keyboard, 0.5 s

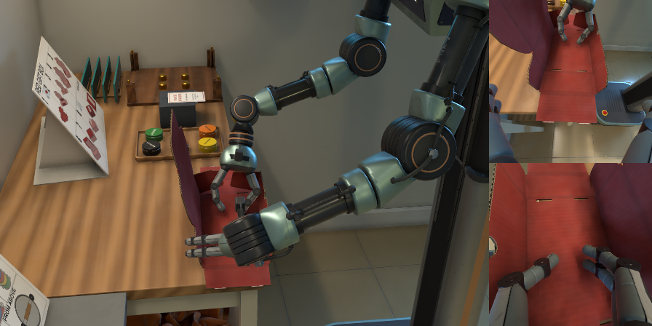R -27 812 1201, -12 79 -60, -99 -14 2, 34, tips 0 -26 144, 12 25 146, -12 25 146. L -8 744 963, -7 64 76, 100 0 9, 126, tips 0 102 126, 12 -100 130, -12 -100 130. Base. Camera 834, 0 50 87, 100 0 0

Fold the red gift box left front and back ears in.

R> a1 f1 x17 thumb 0 9 -3 index 0 -8 -2 middle 0 -7 -2 L> a4 f40 w29
